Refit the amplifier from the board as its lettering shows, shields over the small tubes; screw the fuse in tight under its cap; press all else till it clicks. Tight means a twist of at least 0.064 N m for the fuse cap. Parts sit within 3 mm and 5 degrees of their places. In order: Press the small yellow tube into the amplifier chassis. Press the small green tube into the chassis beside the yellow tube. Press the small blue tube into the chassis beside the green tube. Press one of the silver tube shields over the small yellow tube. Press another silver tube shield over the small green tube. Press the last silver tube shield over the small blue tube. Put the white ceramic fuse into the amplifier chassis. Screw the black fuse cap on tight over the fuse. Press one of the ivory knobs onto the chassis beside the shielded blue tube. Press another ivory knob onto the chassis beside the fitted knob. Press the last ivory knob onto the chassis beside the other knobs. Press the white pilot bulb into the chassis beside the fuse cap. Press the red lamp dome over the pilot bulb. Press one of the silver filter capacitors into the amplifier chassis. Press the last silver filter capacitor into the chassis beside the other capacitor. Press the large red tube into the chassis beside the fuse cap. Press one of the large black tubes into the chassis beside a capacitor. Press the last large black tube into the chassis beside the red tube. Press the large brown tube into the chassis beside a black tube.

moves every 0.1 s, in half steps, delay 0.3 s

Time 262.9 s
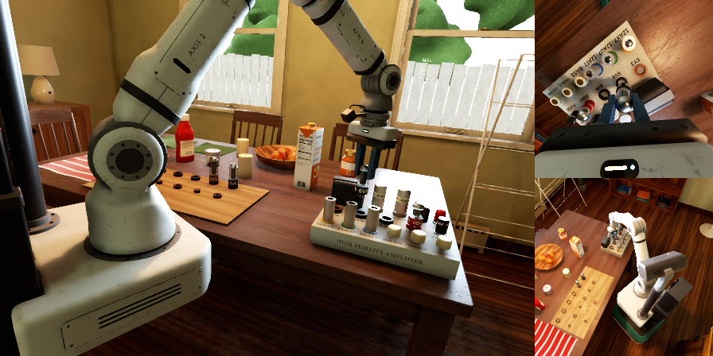C519 R567564440500600500441500581027e497455406

hold
hold
hold
hold
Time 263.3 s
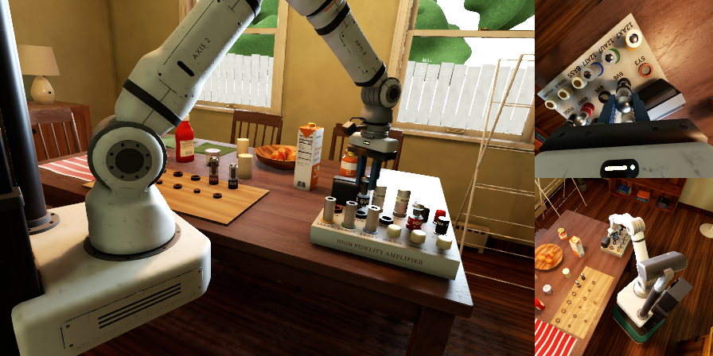C519 R567567440501600500441501581027e498456407

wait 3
R500508500
R500514500499500502500
R502518501
R502518501
R500516500
R498514499
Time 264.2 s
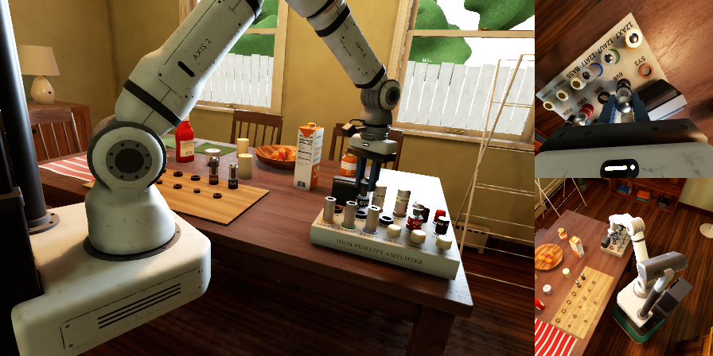C519 R567569440500600500441500581027e499457408

R498514499
R500516500
R500518500
R500518500
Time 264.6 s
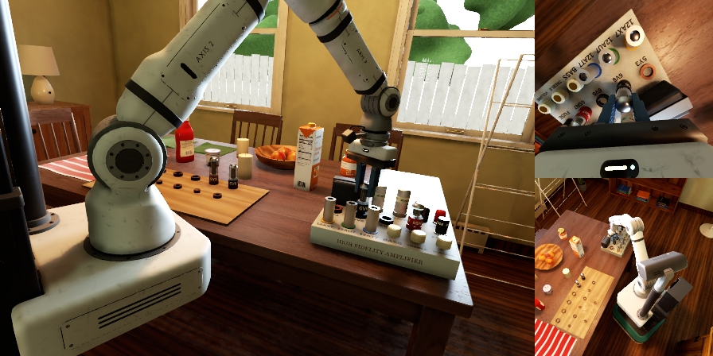C519 R567573440500600500441500581027e500458408

R500522500
R500524500
hold
hold
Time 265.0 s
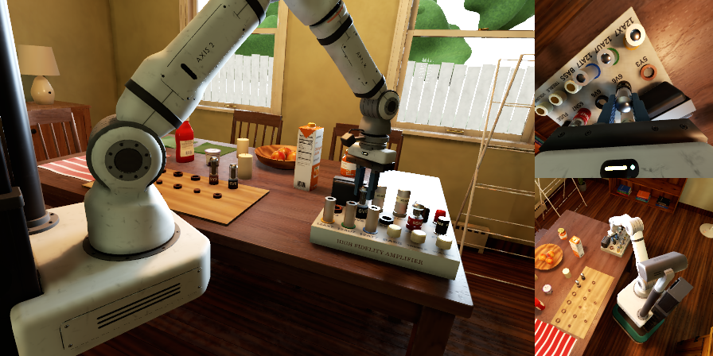C519 R568574440500600500441500581027e501459409

R498510499
R498498499
R498496499
hold
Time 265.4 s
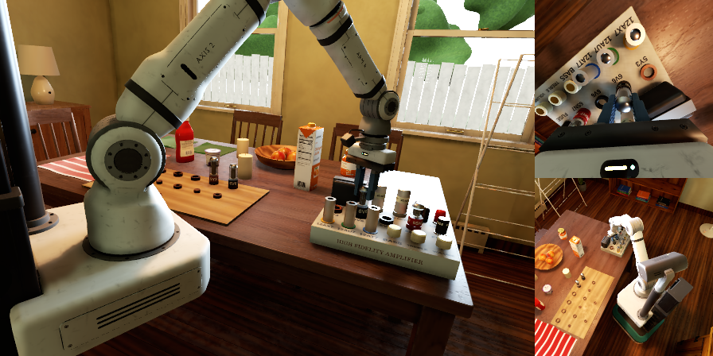C519 R568574440500600500441500581027e501459409

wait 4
R500500500500500500512
hold
hold
hold
